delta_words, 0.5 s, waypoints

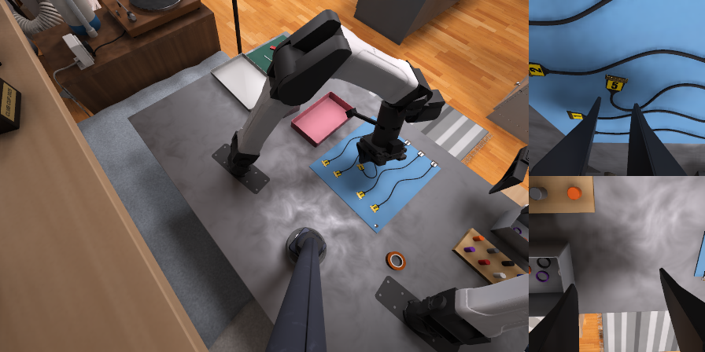R 593 507 160, -5 100 2, -78 -5 63, 75. L 305 581 314, 10 91 -39, 96 1 27, 29. Camera 1462, 0 91 41, 100 0 0

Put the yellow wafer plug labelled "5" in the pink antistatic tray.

L left 3 down 22 near 6 tipright 1
